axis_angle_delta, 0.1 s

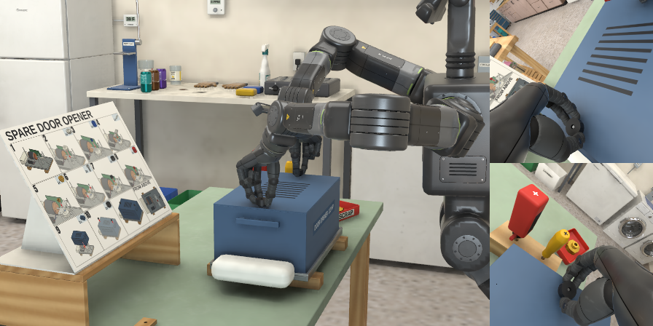R 389 -79 198, 0 0 -100, -8 -100 0, 18, tips 14 30 124, 24 64 125, 6 62 124, -10 41 58, -21 41 52. L 418 219 199, 0 1 -100, -78 62 1, 18, tips 17 -31 124, 24 -64 125, 5 -63 124, -9 -41 57, -21 -40 52. Base. Camera 76 1726 630, 24 -95 -22, -97 -24 0

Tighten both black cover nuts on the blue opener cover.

right position: 0.1 0.0 0.1; rotation: 0.00 0.00 -1.00 25.5; gripper: 0.3; thumb: 0.5 2.5 -0.9; index: -0.2 -1.2 -0.4; middle: 0.0 -1.0 -0.4; ring: -0.1 0.1 -0.2; little: 0.0 0.0 0.0
left position: 0.2 0.0 0.0; rotation: -0.02 0.00 -1.00 21.7; gripper: 0.3; thumb: -0.1 -2.4 -0.9; index: -0.2 1.2 -0.4; middle: 0.0 0.9 -0.4; ring: -0.1 -0.1 -0.1; little: 0.0 -0.1 -0.1
base: 0.0 0.0 0.0
